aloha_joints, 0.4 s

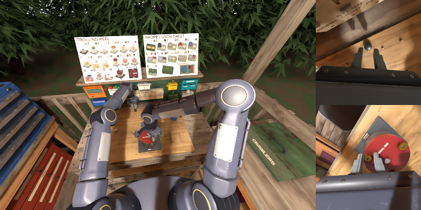R joints -7 38 35 110 -43 60 -65, 372 -18 138, 0 0 -100, 74 67 0, 25. L joints -6 78 13 24 -30 76 -16, 719 104 74, 12 -7 -99, -50 -87 1, 25. Torso joints 565. Base. Camera 55 -11 723, 71 -10 -70, -14 -99 0
[-0.098, 1.360, 0.226, 0.415, -0.527, 1.318, -0.284, 0.23, -0.128, 0.656, 0.607, 1.918, -0.744, 1.049, -1.129, 0.23, 0.565, 0.000, 0.000, 0.000]

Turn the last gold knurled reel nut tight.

[-0.098, 1.360, 0.226, 0.415, -0.527, 1.319, -0.284, 0.23, -0.002, 0.723, 0.787, 1.917, -0.852, 1.134, -1.971, 0.23, 0.565, 0.000, 0.000, 0.000]
